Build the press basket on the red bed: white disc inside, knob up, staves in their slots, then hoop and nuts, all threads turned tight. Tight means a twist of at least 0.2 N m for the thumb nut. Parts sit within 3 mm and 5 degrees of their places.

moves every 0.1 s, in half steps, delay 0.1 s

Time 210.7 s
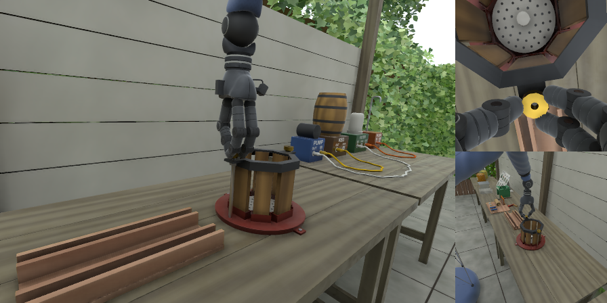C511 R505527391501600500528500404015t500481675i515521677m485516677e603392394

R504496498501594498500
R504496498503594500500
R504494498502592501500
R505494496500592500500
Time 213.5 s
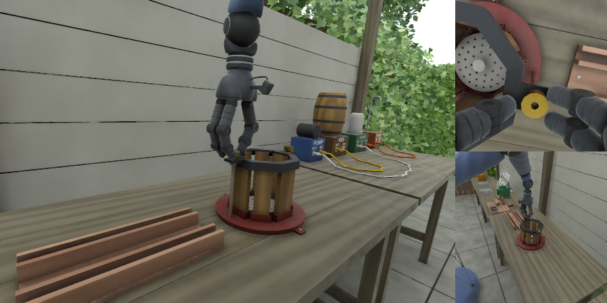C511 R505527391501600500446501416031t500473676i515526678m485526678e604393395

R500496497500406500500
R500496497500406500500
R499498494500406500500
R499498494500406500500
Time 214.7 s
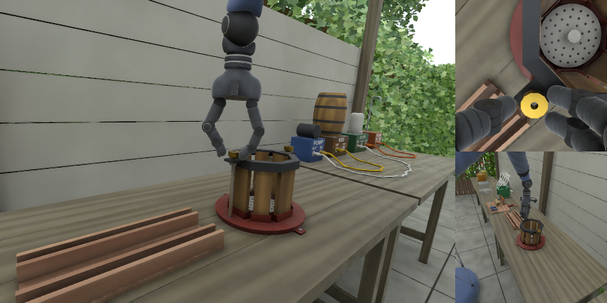C511 R505527390501600500600499504031t500473676i515526678m485526678e596377385

R504496495500408500500
R504496495500406500500
R505496496500408500500
R504496498500408500500
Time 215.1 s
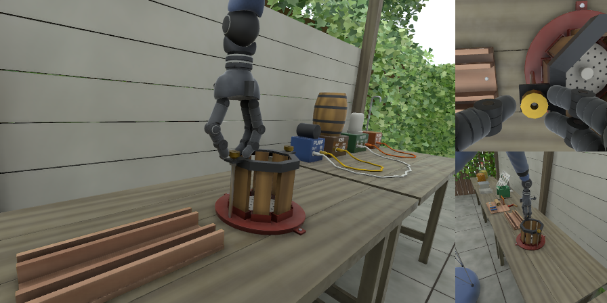C511 R505527390501600500572499569031t500473676i515526678m485526678e592371380

R504496498500406500500
R506498499500406500500t500503500i500497500m500497500e480480480
R504496498500406500500t500504500i500496500m500495500
R504496498500406500500t500504500i500496500m500495500
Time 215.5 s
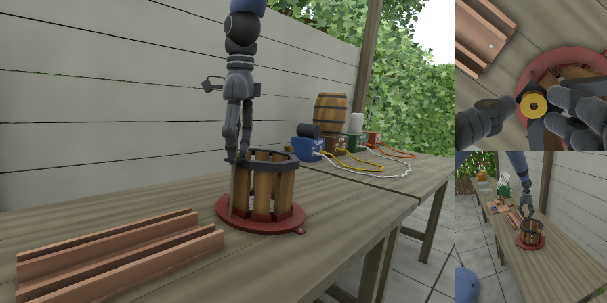C511 R506527390501600501508499600026t500475676i515524678m485523678e588366375

R504496498500432500500t500504500i500496500m500495500
R504498498500470500500t500504500i500501500m500495500
Rt500504500m500495500
Rt500499500m500495500
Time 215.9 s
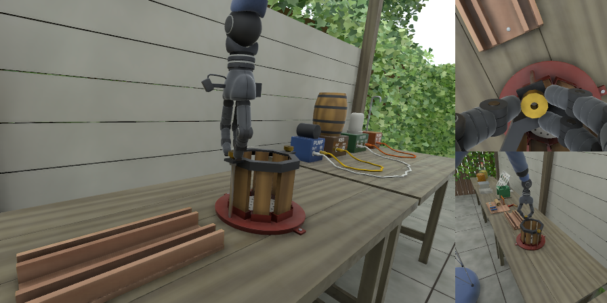C511 R506527390501600501477500597020t500479677i515524678m485518678e586364373

Rt500505498i500494498m500496498
R500496497500526500500t500516493i500485495m500488495
R498496496500564500500t500520492i500483495m500486494
R498496496500588500500t500520492i500484495m500486494
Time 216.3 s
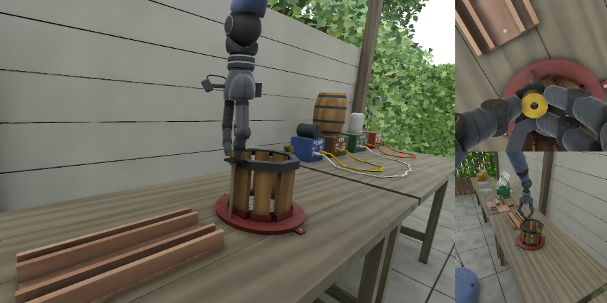C511 R506527390501600500499500600016t500481676i515522677m485516677e588366375

R498496496500594500500t500522490i500482494m500484493
R497496498502594501500t500525488i500480492m500482492e516526525
R497496498502594501500t500526488i500479492
R497496498500594500500t500526487m500482492
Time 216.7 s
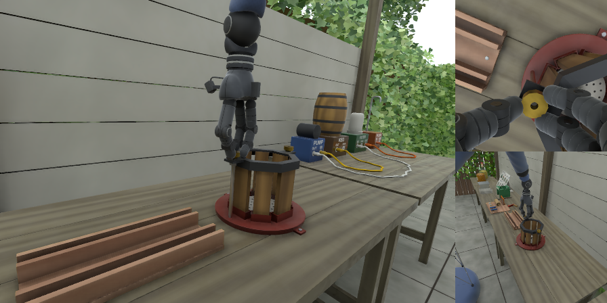C511 R506527389501600500566499576015t500481676i515522677m485515677e592371379

R497496500500596500500
R497496500502594501500
R499494502502594501500
R499496502500594500500e510526520
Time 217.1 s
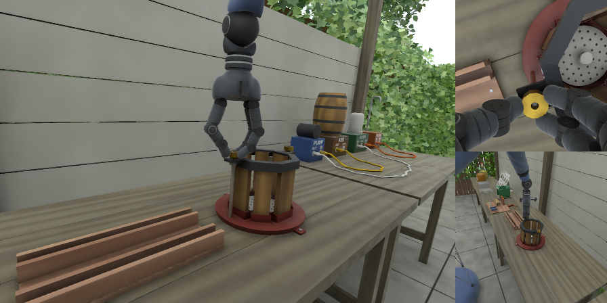C511 R505527390501600500599499513015t500481676i515521677m485515677e596377384

R500496503500594500500
R502494501500592500500
R502496501500594500500
R502496501503596500500
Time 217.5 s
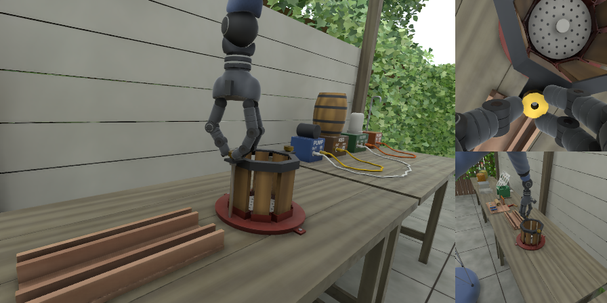C511 R504527390501600500582499443015t500481675i515521677m485515677e598383388

R504494501503592500500
R504494501500594500500
R504496501500592500500
R506496499500592500500e509524514
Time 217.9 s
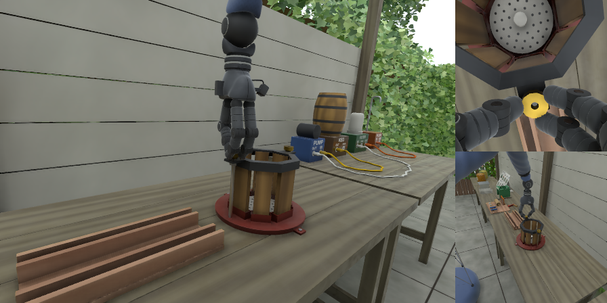C511 R505527391501600500524500403015t500481675i515522677m485515677e601389392

R506494499500592500500
R506494499500594500500
R505496496503594500500
R505494496503594500500
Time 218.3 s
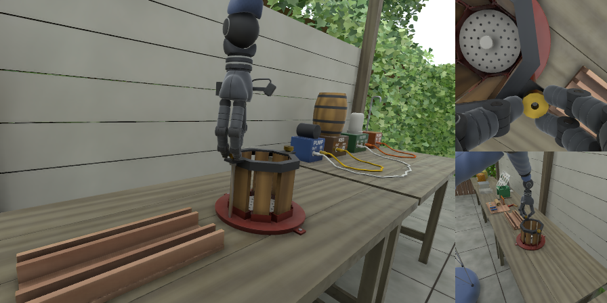C511 R505528392501600500454500411015t500481675i515521677m485515677e604394395

R505494496500592500500
R505496496500592500500
R504494495500592500500
R505494494500594500500
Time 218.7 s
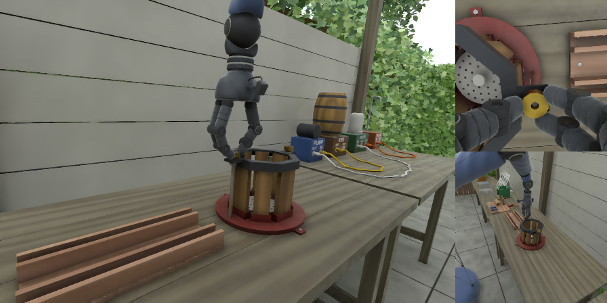C511 R506528392501600500407501463015t500481675i515522678m485515677e607399398

R502494494500594500500
R502494494501594498500
R502494494501594498500t500523489i500481493m500484493
R500494493502594501500t500511496i500491497m500493497
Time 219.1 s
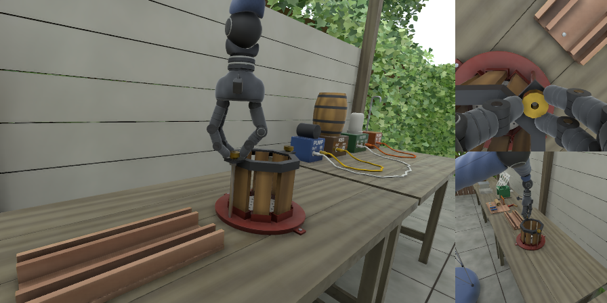C511 R507528391501600500406501534015t500481675i515522678m485515677e608404400

R500494493502596501500t500499500i500501500m500501500
R499496494500578500500t500499500i500502500m500502500
R501496496500540500500t500498500i500503500m500502500
R500496497500494500500t500497500i500504500m500503500
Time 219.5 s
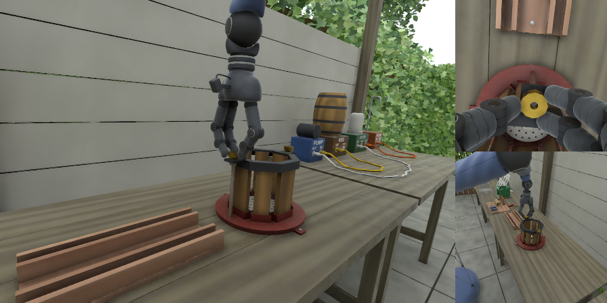C511 R507527390501600500437500578020t500478676i515524678m485518678e609407401

R501496498500444500500t500496500i500504500m500508500
R502496501500414500500t500495500i500502500m500509500
R502498501500408500500t500497500i500499500m500506500
R500498500500406500500m500502500
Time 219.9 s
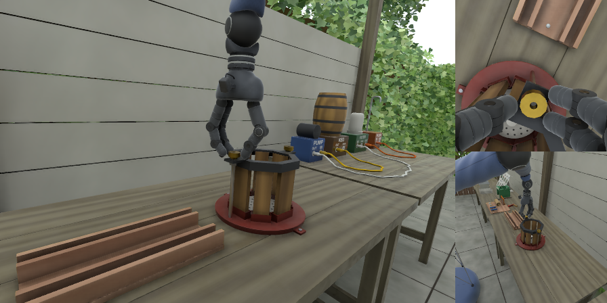C511 R507527391501600500406501534031t500473676i515527678m485526678e608404400

R500496500500404500500e492478491
R500496500500406500500
R498496499500406500500
R498496499500408500500
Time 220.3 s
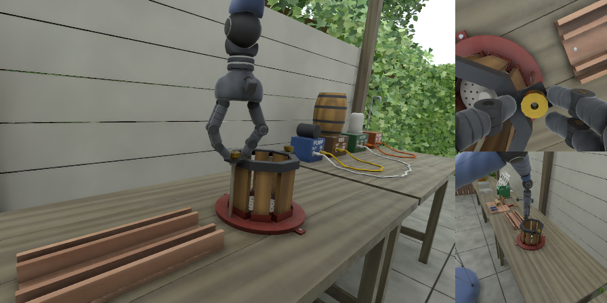C511 R506527391501600500408501462031t500473676i515526678m485526678e606399398

R498496499500408500500
R500498497500406500500
R498496496500406500500
R498496496500406500500
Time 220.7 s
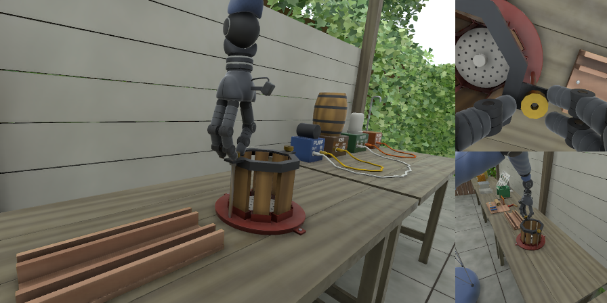C511 R505527391501600500456500410031t500473676i515526678m485526678e604394395

R498496496500408500500
R498496496500406500500
R499496494500406500500e488476486
R501496496500408500500
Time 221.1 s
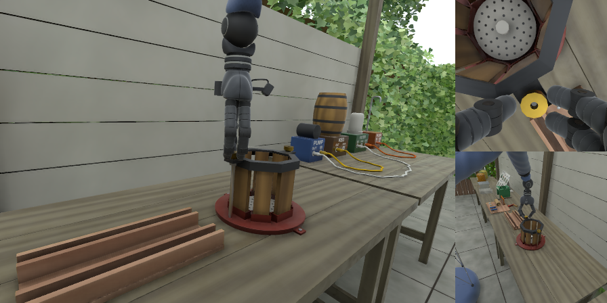C511 R505527391501600500526500404031t500473676i515526678m485526678e600388392

R501496496500406500500
R499496494499406502500
R502498494500406500500
R502498494500406500500
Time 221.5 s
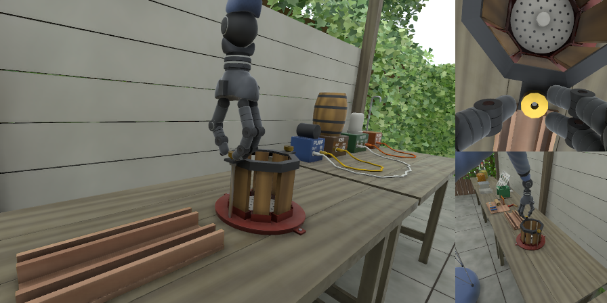C511 R505527391501600500584499446031t500473676i515526678m485526678e598382388

R502496494500406500500
R504496495500406500500e486478485
R504496495499406502500
R504496495499408502500
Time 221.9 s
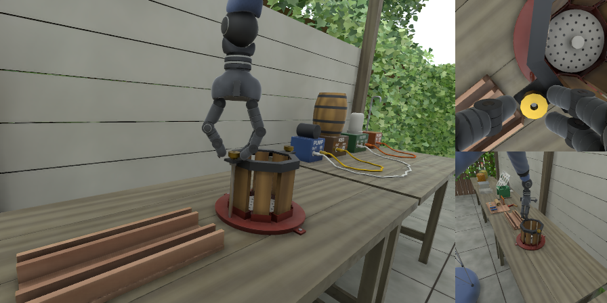C511 R505527390501600500599499515031t500473676i515526678m485526678e595377384

R505496496500406500500
R504496495500406500500e479476482
R504496495500406500500
R504496498500406500500
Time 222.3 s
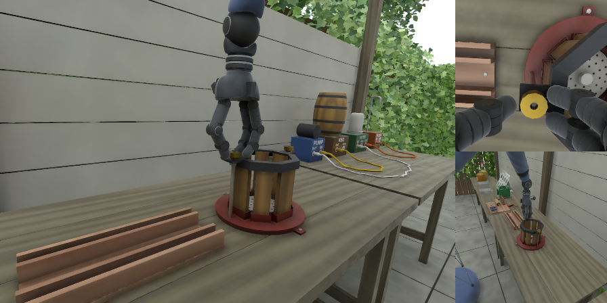C511 R505527389501600500564499576031t500473676i515526678m485526678e591371379

R506498499500406500500
R504498498500406500500t500504500i500496500m500496500
R504496498500406500500
R504496498500418500500t500504500i500496500m500496500
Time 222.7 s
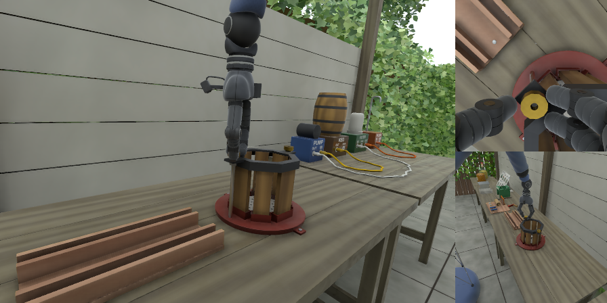C511 R506528390501600501497499600025t500476676i515523678m485524678e588366375

R503496500500454500500t500504500i500501500m500496500
Rt500504500i500501500m500496500
R502498497t500501500m500496500
Rt500499500m500496500
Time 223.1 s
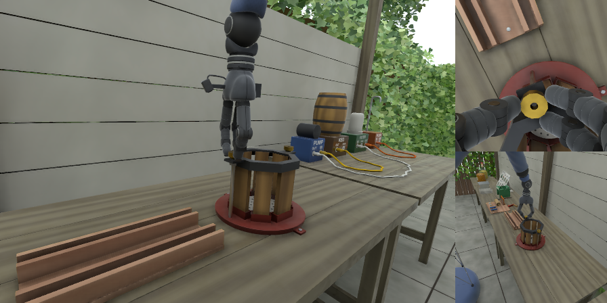C511 R506527390501600501477500597021t500479677i515524678m485519678e587365374

R500496497500512500500m500496500
R500496497500548500500t500507498i500495499m500497499e506514512
R499498494500580500500t500514495i500490497m500492497
R499496494502592501500t500517494i500488496m500489496
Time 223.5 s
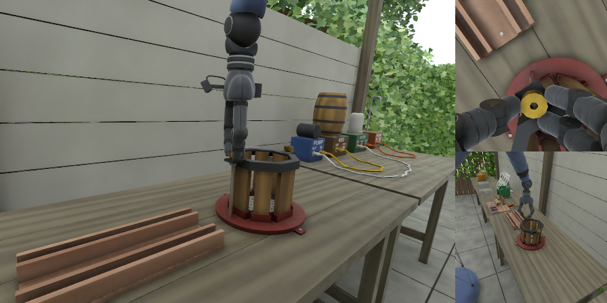C511 R506528390501600500511500599018t500480676i515523678m485517678e588367376

R497496498502594501500t500517493i500486495m500487495
R497496498500594500500t500520491i500484494m500486494
R498496499500594500500t500522489i500482493m500485493
R498496499502594501500t500526488i500479492m500481492e513526522
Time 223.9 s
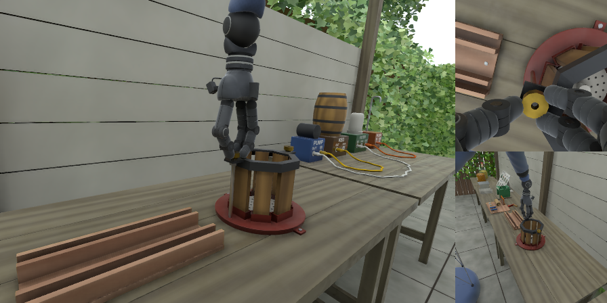C511 R505528389501600500574499567015t500481676i515522677m485516677e593373381

R498494499502594501500t500526487m500482492
R499494502500594500500
R499494502500594500500
R500494500500594500500
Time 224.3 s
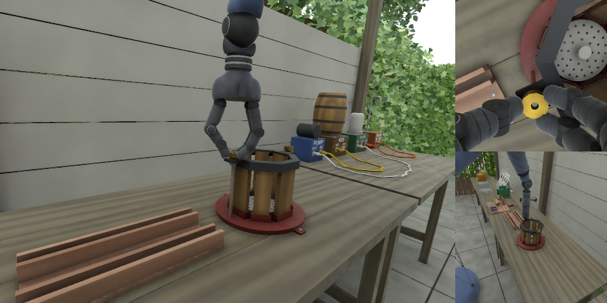C511 R505528390501600500600499501015t500481676i515522677m485516677e596378385

R502494501500592500500
R502494501503594500500
R502494501503594500500e505524516
R503494500500594500500
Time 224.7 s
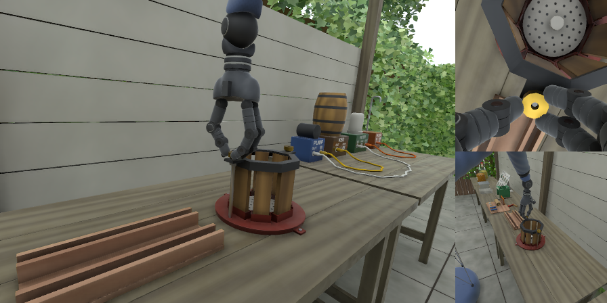C511 R504528391501600500576500435015t500481676i515522677m485516677e599384389

R504494501500592500500
R504494501500594500500
R506494499500592500500
R506494499500592500500
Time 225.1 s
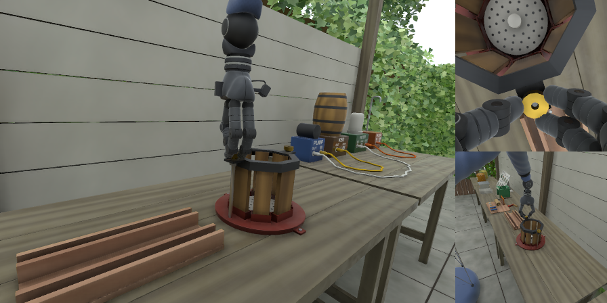C511 R505528391501600500514500401015t500481676i515522677m485516677e602390393

R504494498501594498500
R505494496501594498500e504520511
R505494496502594501500
R505494496502594501500
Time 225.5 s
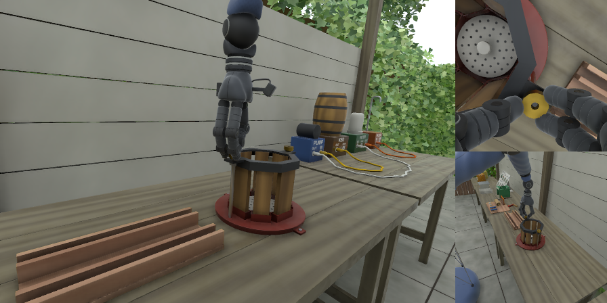C511 R506528392501600500445501416015t500482676i515522677m485516677e605395396

R505494496500594500500
R504494495500592500500
R504494495500594500500
R502494494500594500500
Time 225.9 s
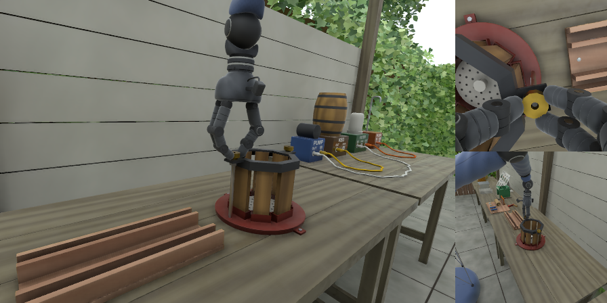C511 R506528391501600500403501474015t500482675i515522677m485516677e607401398

R502494494500594500500
R502494494500594500500
R500494493500594500500t500516494i500487496m500489496
R499494494500594500500t500503499i500498499m500498499
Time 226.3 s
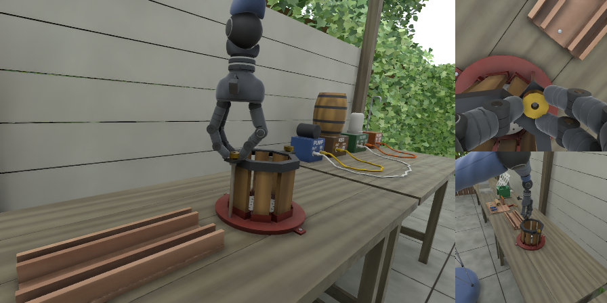C511 R507528391501600500410501544015t500481676i515522677m485516677e609405400

R499494494500588500500t500499500i500501500m500501500
R501494496500554500500t500498499i500503500m500502500
R501494496501514498500t500498499i500503500m500503500
R500496497501464498500t500498500i500504500m500503500
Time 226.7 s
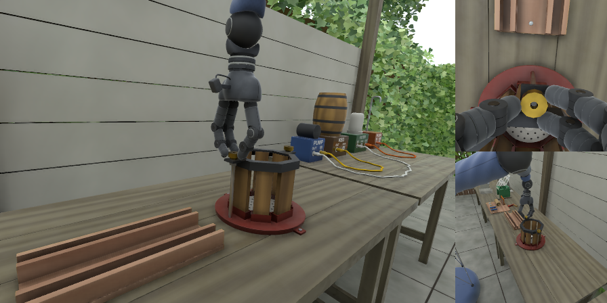C511 R507527390501600500436501577022t500477676i515525678m485519677e608407401

R500496500500424500500t500498500i500502500m500503500
R502496501500408500500i500499500
R502498501500406500500t500498500m500503500
R500498500500406500500t500498500i500499500m500504500
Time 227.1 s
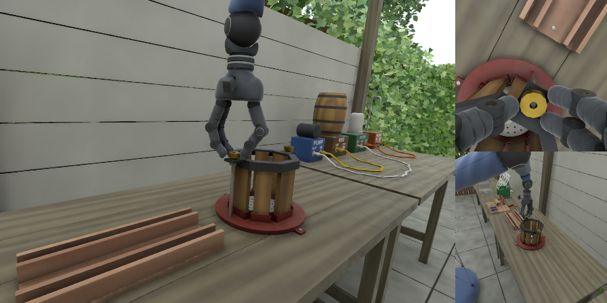C511 R506528391501600500402501522026t500475676i515525678m485522677e607403400

R500496500500408500500
R498496499500406500500t500498500
R498496499500406500500t500499501m500501501e492480491
R498496499500406500500m500501501
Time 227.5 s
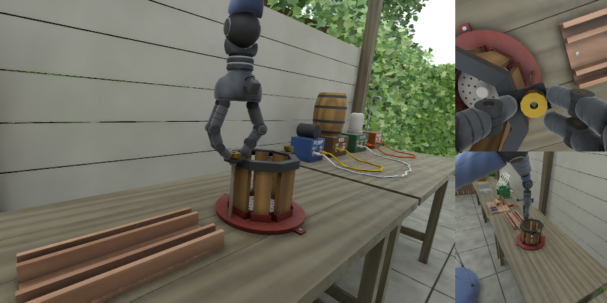C511 R506528391501600500412501452030t500473676i515525678m485525678e606398397

R500496497500408500500
R500498497500406500500
R500496497500406500500
R498496496500406500500
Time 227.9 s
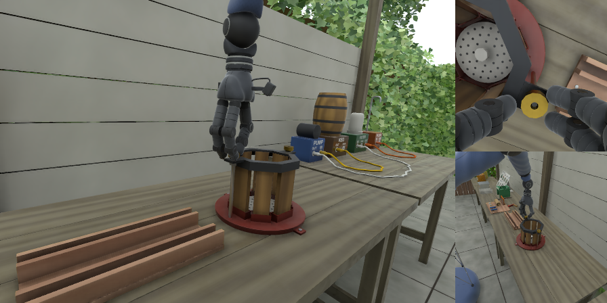C511 R505528391501600500466501406030t500473677i515525678m485526678e603393395

R498496496500406500500
R498496496500406500500e485476486
R499498494500406500500
R500496493500406500500
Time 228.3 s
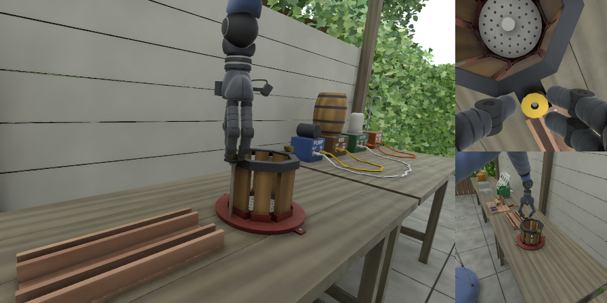C511 R505528391501600501537500407030t500473677i515525678m485526678e600387391

R502496494500406500500
R501496496500406500500
R502498494500408500500
R502496494500406500500
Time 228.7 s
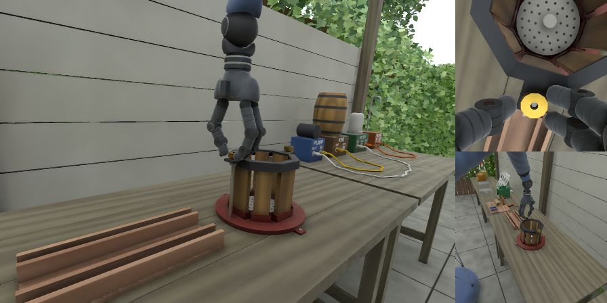C511 R505528390501600501589499455030t500473677i515525678m485526678e598382388

R502496494500406500500e486478485
R504496495500408500500
R504496495500406500500
R504496495500406500500
